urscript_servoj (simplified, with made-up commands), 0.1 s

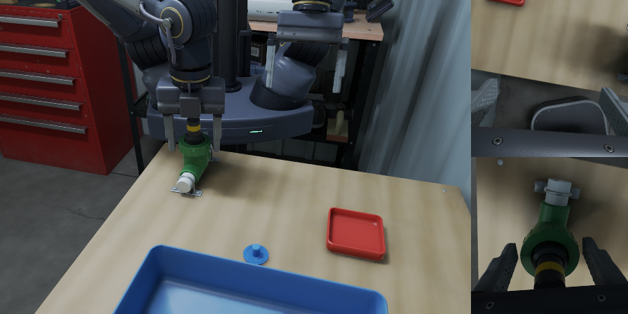R joints 13 37 49 99 -46 75 57, 444 -100 72, 0 0 -100, 8 100 0, 70. L joints -1 6 31 112 -32 55 -149, 408 101 168, 37 -9 -93, -24 -97 0, 110. Torso joints 439. Camera 1014 -87 433, -82 9 -57, 10 99 2
right: servoj([0.2267, 0.6429, 0.8468, 1.7201, -0.8029, 1.3021, 0.9952])
right: rq_move(93)
left: servoj([-0.0233, 0.0986, 0.5421, 1.9615, -0.5605, 0.9633, -2.5994])
left: rq_move(0)
set_torso([0.439])

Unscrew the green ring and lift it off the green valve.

right: servoj([0.2258, 0.6430, 0.8480, 1.7196, -0.8017, 1.3037, 0.9944])
right: rq_move(185)
